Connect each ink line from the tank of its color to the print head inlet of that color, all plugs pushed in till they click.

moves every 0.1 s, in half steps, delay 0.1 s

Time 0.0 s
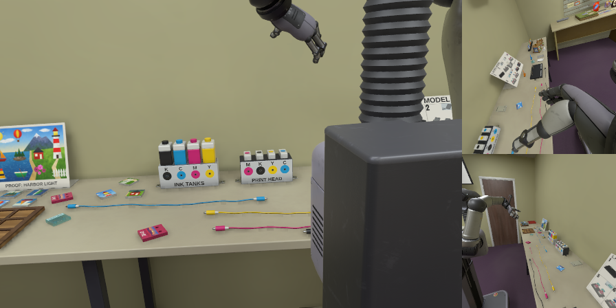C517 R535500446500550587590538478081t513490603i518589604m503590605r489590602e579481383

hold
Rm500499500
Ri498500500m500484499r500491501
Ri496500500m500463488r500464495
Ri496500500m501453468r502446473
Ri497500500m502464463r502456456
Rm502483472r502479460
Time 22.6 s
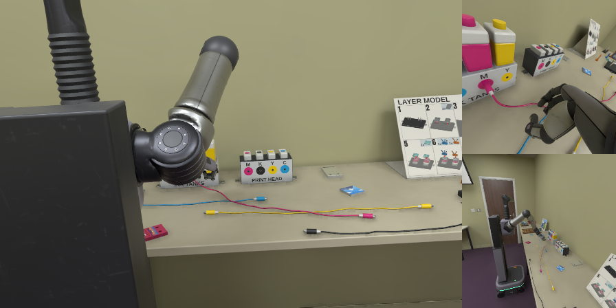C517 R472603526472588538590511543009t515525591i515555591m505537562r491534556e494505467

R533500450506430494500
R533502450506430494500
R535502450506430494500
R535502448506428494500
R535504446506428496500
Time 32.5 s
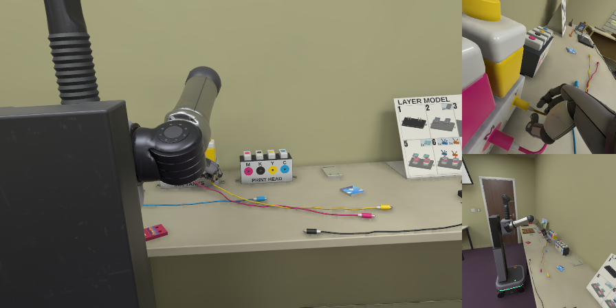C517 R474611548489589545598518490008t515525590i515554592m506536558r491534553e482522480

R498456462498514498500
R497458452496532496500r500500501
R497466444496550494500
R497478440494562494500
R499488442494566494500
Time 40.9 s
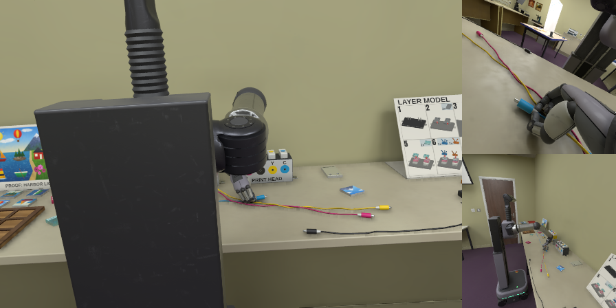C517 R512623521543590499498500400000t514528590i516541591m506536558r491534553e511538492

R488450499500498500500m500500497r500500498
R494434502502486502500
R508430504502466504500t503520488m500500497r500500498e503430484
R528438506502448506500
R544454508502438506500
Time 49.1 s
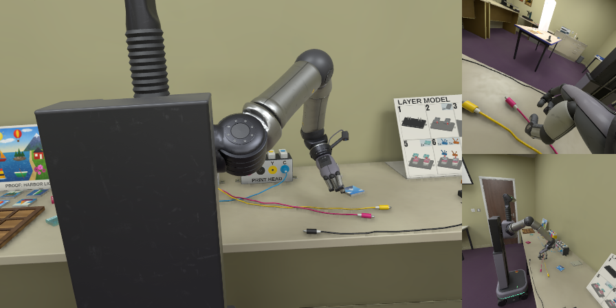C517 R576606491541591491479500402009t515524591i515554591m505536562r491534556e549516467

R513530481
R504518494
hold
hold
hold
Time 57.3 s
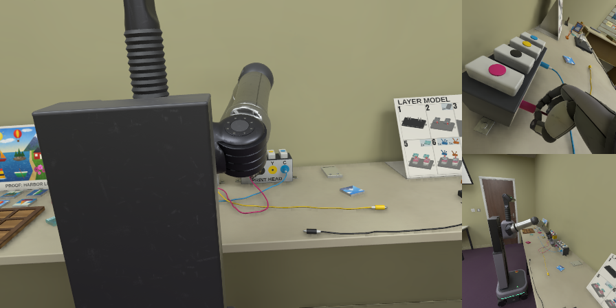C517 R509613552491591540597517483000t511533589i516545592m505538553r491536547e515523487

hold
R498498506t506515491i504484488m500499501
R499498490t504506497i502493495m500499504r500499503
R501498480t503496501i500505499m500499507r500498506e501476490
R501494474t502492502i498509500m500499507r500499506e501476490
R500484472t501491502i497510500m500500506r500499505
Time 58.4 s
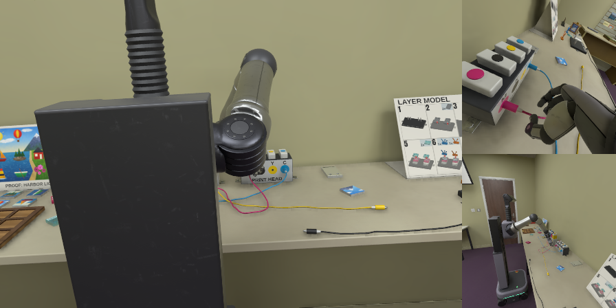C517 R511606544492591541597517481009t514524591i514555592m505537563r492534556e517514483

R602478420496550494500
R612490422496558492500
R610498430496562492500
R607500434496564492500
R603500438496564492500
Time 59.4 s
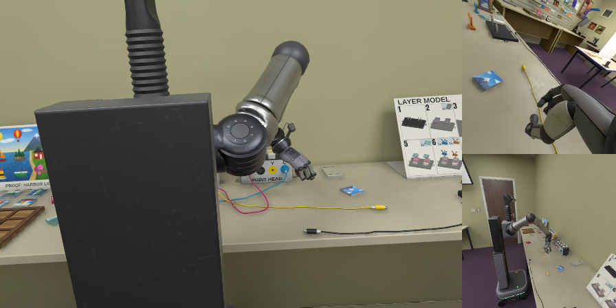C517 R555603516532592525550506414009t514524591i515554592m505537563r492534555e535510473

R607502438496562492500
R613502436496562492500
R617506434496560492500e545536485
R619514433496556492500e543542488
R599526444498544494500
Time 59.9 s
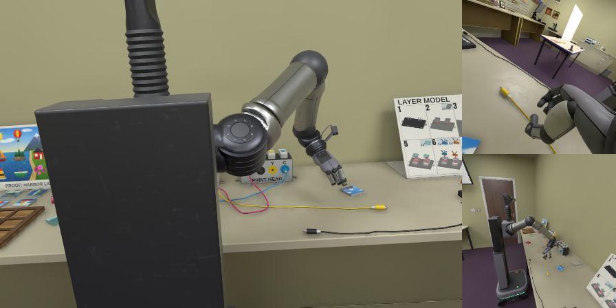C517 R580604502543590504507501400009t514524591i515554592m505537563r492534555e545516470

R574534460498530494500
R543534478500516496500
R519528489
R506516496
hold
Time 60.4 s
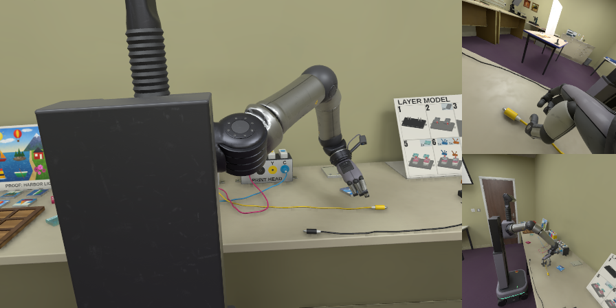C517 R593611495545589495489500401009t514524591i515554592m505537563r492534555e551525469

hold
R498498500
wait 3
R508508500
R516518499
R524530499500500502500
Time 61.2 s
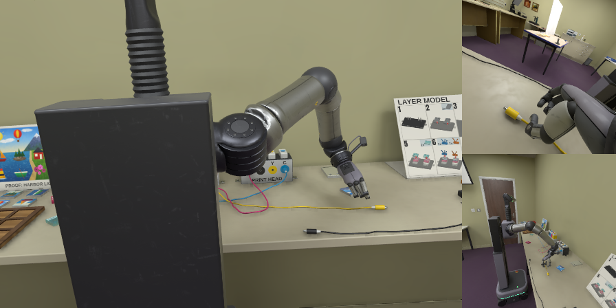C517 R594612495546589495490500401009t514524591i515554592m505537563r492534555e551526470

R526536501
R520538499
R512538499500500500500
R504530500
R500524498
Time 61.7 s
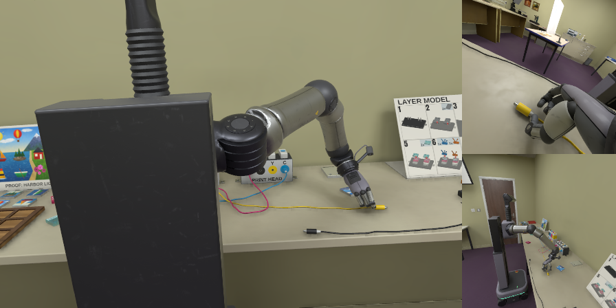C517 R598620495545589495489500401009t514524591i515554592m505537563r492534555e552534472

R498514500
R498508498
hold
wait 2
Rt500503500i500495500
Rt500504500
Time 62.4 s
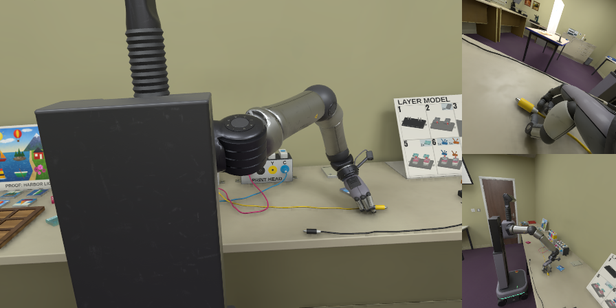C517 R598623495545589495489500401009t514524591i515554592m505537563r492534555e552537473

Ri501495500
Rt500503500i501494500
Ri501495500
Rt500502500i500495500
Rt500503500i500495499
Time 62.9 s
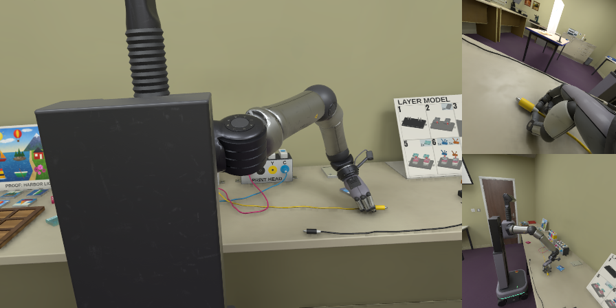C517 R598623495545589495489500401000t514529591i516547592m505537563r492534555e552537473

Rt501503498i501496497m500500499
Rt502511493i503488492m500500498r500500498
Rt503518489i504483487m500500497
Rt502519489i504483487m500500497r500500497
R498490500t502516490i504485489m500500497
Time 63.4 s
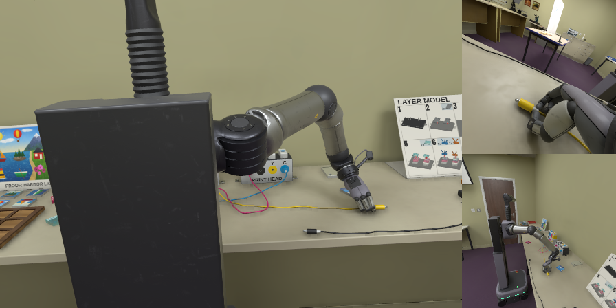C517 R598623495545589495489500401000t515530590i516543591m505536561r492534554e552537473

R496480500t501512494i502489493m500500497r500500498
R486456501500498500500t501508496i502492495r500500498
R472436504500494500500m500500497r500500498
R441424517500476502500i502491495r500500498
R414426533502456506500m500500498r500500498
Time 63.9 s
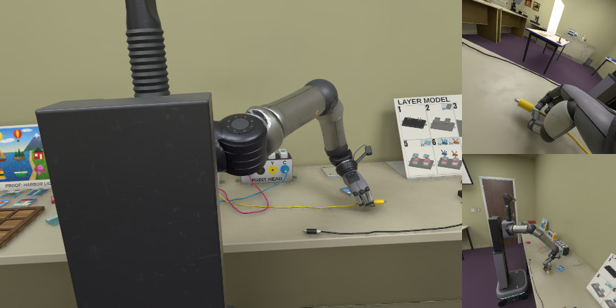C517 R596617496545589496490500400000t515530590i516544592m506537556r492534551e552532471

R396444544502438508500m500500498r500501498e462412492
R394464548502432508500t501511494i502489493r500501498
R400482546502432508500t502513493i503488492m500501498
R404490545503432510500t502515492i503486490r500501499
R408494545503432510500t502516491i503485489r500501499
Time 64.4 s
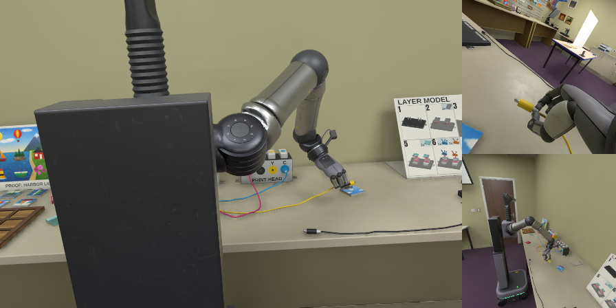C517 R577607505538591514530502405000t515530590i516543592m506537553r492535548e545515469

R410494545503430510500t502518489i504484487
R412494545505432510500t503519488i504483486
R412496543505432510500
R412496545505432510500i504483487
R410496547503430510500t502514492i503486490
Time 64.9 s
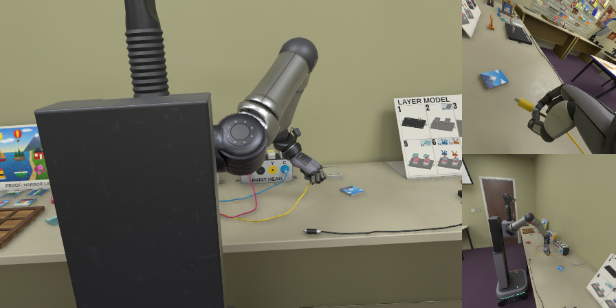C517 R558606515520593531572508431000t515531590i516543591m506538553r492536547e539508469

R407496551503430510500t501510495i502490494m500501499r500501499
R405502559505432510500t501509496i502491495
R412518573505432510500
R427534588505438510500
R451536595502456506500t501511494i502489493m500499501
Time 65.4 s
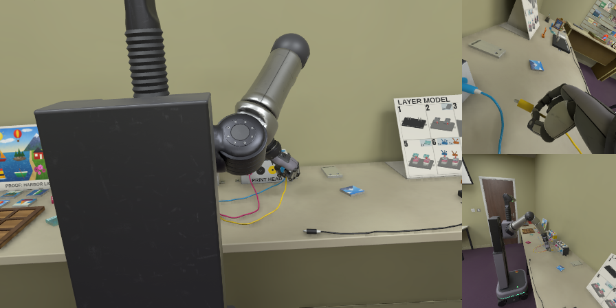C517 R538607527496592538596515475000t515530591i516544592m506539552r492537546e535507471

R475528590t502513493i503487491r500500501
R492514569t502515491i503486489
R496504544t502517490i503484488
R499500522t503518489i504483487
Rt502514492i503486490
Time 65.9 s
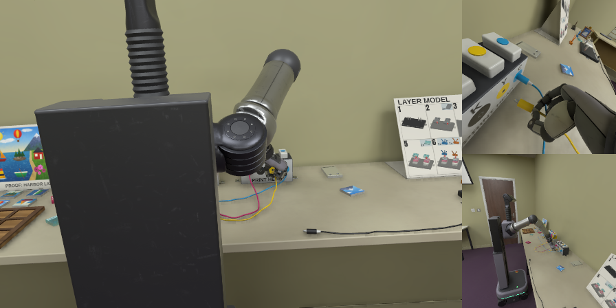C517 R531612544486592536598517494000t515531590i516543592m506538553r491537547e531515479

Rt501510495i502490494m500501499r500500499
R498496500500498500500t501509495i502491494
hold
Rm500500501
hold
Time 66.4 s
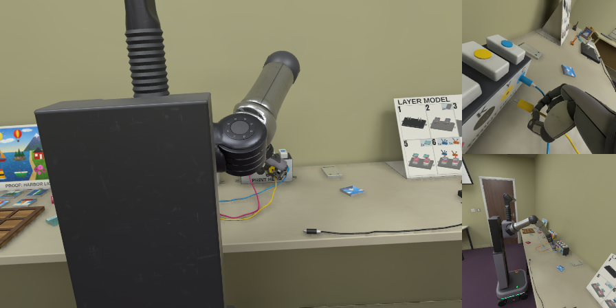C517 R531612545486592536598517495000t514530590i516543592m506538552r492537546e531516479

hold
R498500502504506500500
R498500506508510500500
R499500510508512500500
R499498510508510498500
R499498510
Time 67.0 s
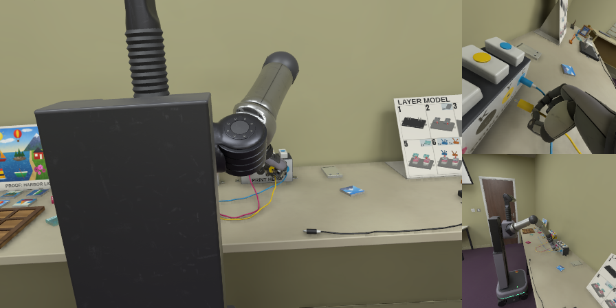C517 R531612546487591540598518491000t514530590i516543592m506538553r492537546e530516480

R499498510502504500500
R499498510500502500500
R499498510
R499498510
R497498510
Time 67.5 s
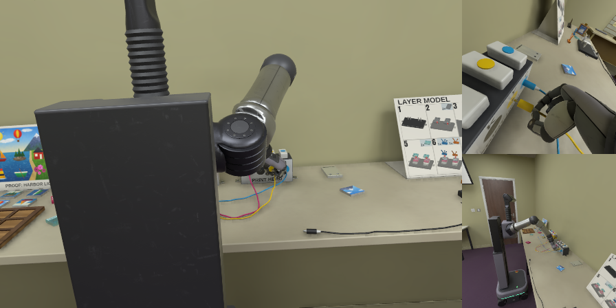C517 R531612549489590542598517488000t514530590i516543592m506538553r492537546e529518481

R497498512
R497498516t502511495i502490494r500500501
R495498520t502512494i502488492
R493496524t503514493i503486491
R494498528t504516492i503485489
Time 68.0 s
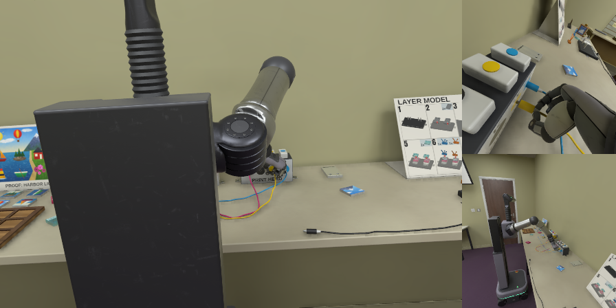C517 R531612551489590542598517488000t513531590i516544592m506538553r491537547e528519482

R492496531t504517490i503483487
R492498531t505518489i504482486
hold
hold
hold
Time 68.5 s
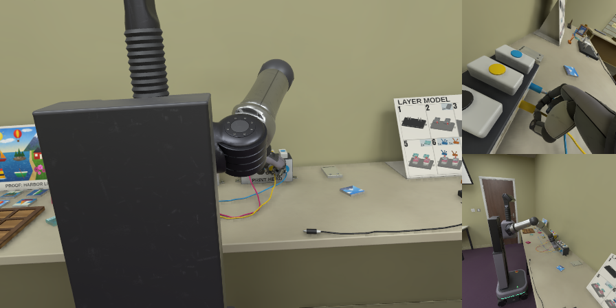C517 R531612552490590541598517487000t512532590i516544592m506538553r491537547e527521483

R496498504
R499498490t505512493i503488491m500500501r500499502
R501498480t503502498i500500497m500498505r500499504
R501494474t502494501i499509500m500499506r500498507
R500486472t501493501i499511500m500499504r500499505
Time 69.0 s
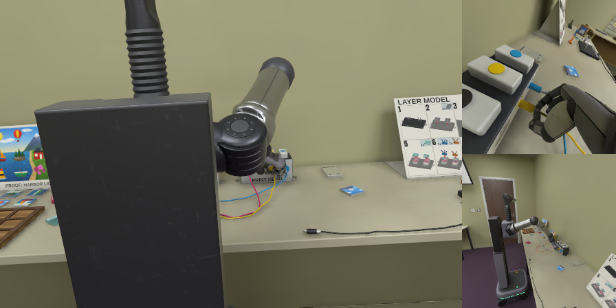C517 R531612552489590542598517488000t514531590i516545591m506538554r492536549e528519482

R500474472t500493501i499510501r500499504
R498466472500494500500t500496500i499504500m500500504r500499502
R498460468502484500500t500499500
R496462466504466498500i500499500
R494470462506450496500e527454452
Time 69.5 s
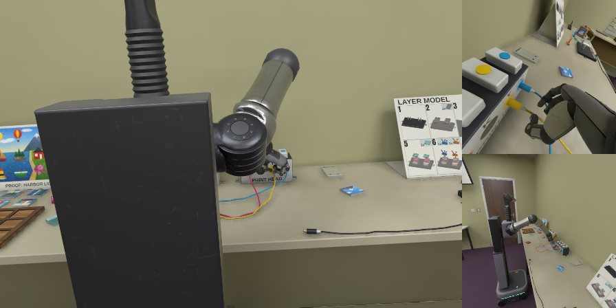C517 R531608546488590542598517492010t514524590i514555591m506537561r492534555e531513478

R492480464506438496500e531462452
R490488466506432496500
R490492468506430496500
R490496468508430496500
R490496470508432496500
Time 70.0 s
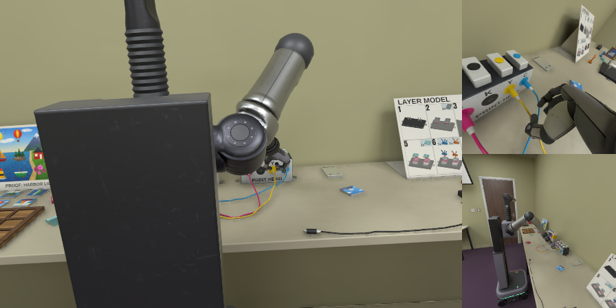C517 R530603539473589537593514534009t514524590i515555592m506537562r492534555e538506468

R490498470508432498500
R488498473506432496500
R489498475506430496500
R489498475508430496500
R489500475508430496500
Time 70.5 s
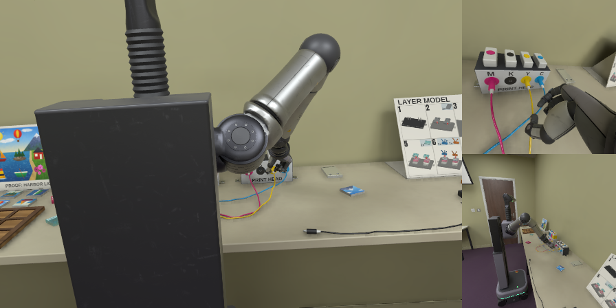C517 R528603533460588524565509575009t514524590i515555592m506537562r492534555e550508458

R488500473508432496500
R488500473506432496500
R486500471506432496500
R484502469506432496500
R486502471506442498500
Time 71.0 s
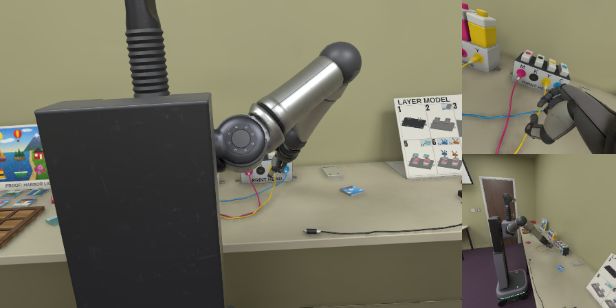C517 R525603526454589507520503598009t514524590i515555592m506537562r492534555e559513450

R489502475504456498500
R491500484502474500500
hold
hold
hold
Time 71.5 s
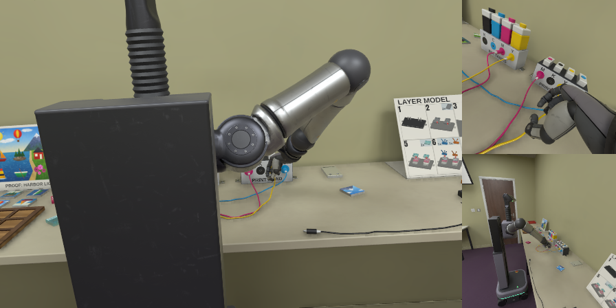C517 R523604521455589496490500599009t514524590i515555592m506537562r492534555e562517447

hold
hold
hold
R498500500
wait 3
B496499496
B486494483
B470489466
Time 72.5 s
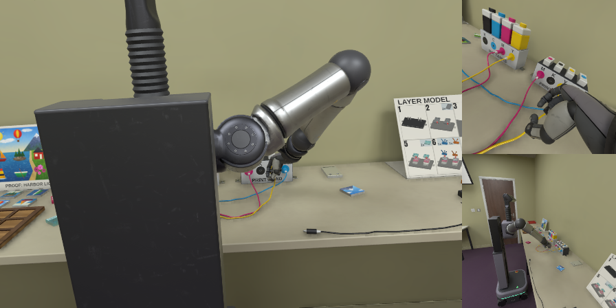C517 R524604521455589495491500600009t514524590i515555592m506537562r492534555e562517446

R504494492502500500500 B456484450
R503494490 B447481440
B446480438
B450482443
B460486454
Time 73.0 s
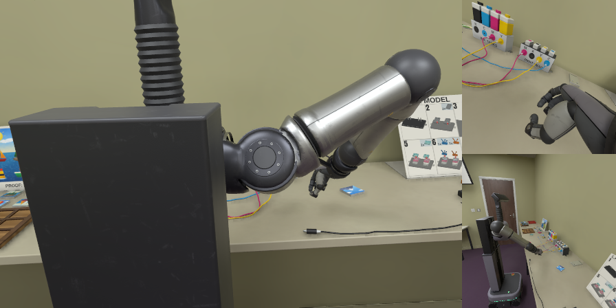C517 R554604483455589505509499600009t514524590i515555592m506537562r492534555e576517407

B475491470
hold
hold
hold
hold
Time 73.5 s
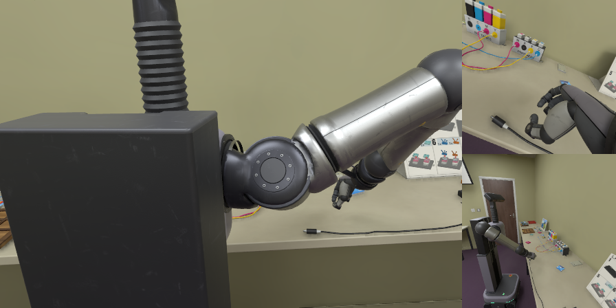C517 R562604469456589508516500599009t514524590i515555592m506537562r492534555e580517386

hold
hold
hold
hold
R485508485
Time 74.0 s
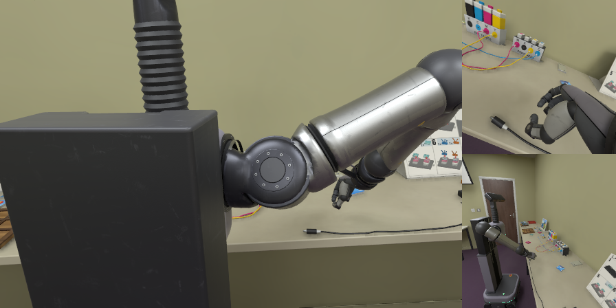C517 R562604468456589508516500599009t514524590i515555592m506537562r492534555e580517386

R472518471
R468532470
R477538481
R486534493
R492524500
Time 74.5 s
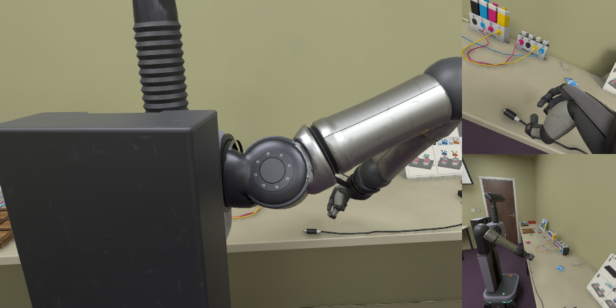C517 R558609464456589508516500599009t514524590i515555592m506537562r492534555e581520384

hold
R498504500
hold
R498500500
hold
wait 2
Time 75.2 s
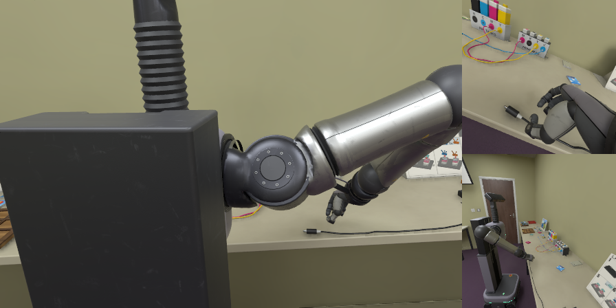C517 R557612464456589508516500599009t514524590i515555592m506537562r492534555e582523384

R490508501
R480516501498498500500
R472528502
R470536504
R476538503
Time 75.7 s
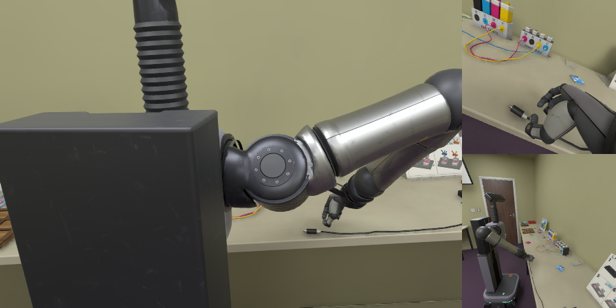C517 R554615464455589506516501599009t514524590i515555592m506537562r492534555e583524386

R484538501
R492530500
R496524500
R498514500
R498508500
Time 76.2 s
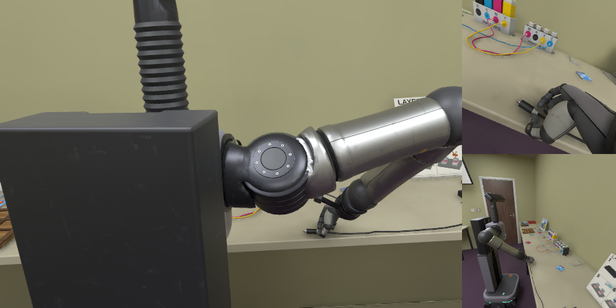C517 R552622465455589506516501599009t514524590i515555592m506537562r492534555e584531388

hold
hold
hold
Rt500504500i500496500
Ri500495500
Rt500504500i501495500
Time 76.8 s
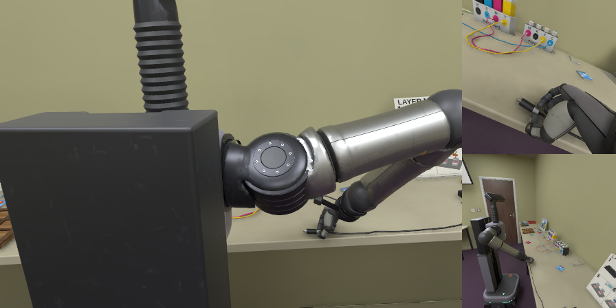C517 R552623465455589506516501599007t514526591i515553592m506537562r492534555e585532388

Ri501495500
Ri501495500
Rt500501500i500495500
Rt500503500i500495500
Rt500500499i500499500
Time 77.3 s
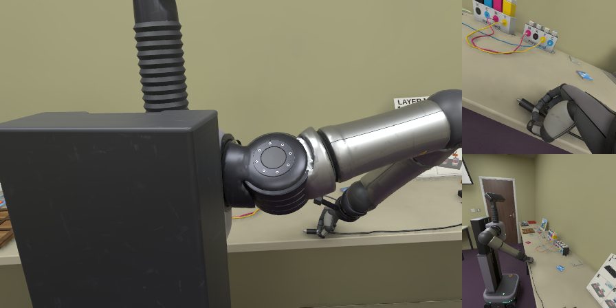C517 R552623465455589506516501599000t515529591i516546592m506537562r492534555e585532388

Rt501507496i502494495m500500499r500500499
Rt502515491i503486490m500500497r500500497
Rt503520489i504482487
R500492500t503518489i503483488m500500497
R502482500t503518489m500500497r500500498
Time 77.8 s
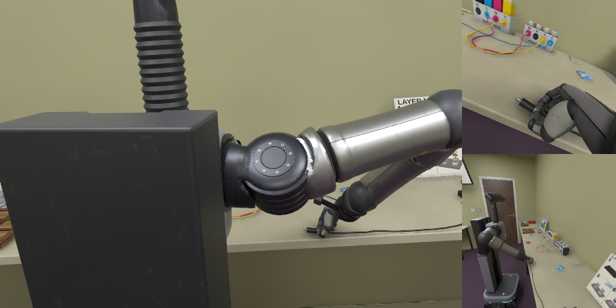C517 R552623465455589506516501599000t514531590i516543591m506537559r492534552e585532388

R506458500r500500498
R506438502500506500500m500500497r500500498
R483424519498522500500r500500498
R452424539494542502500
R425442552492556502500t503518489m500500498r500501498
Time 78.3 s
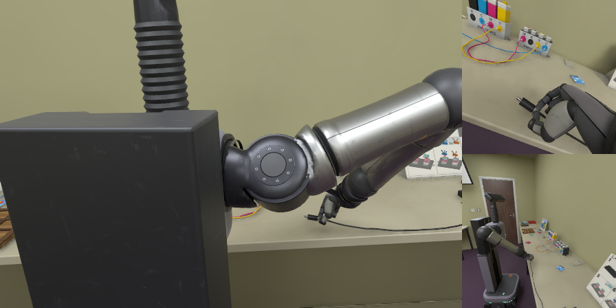C517 R552612466456589509522501598000t514531590i516543591m506537555r492534550e583524388

R411466555492564502500
R407484553492564502500e446472605
R407492551494566504500m500501498r500501499e436484614
R403494553494564504500e418488619
R399494556494564504500e400490620
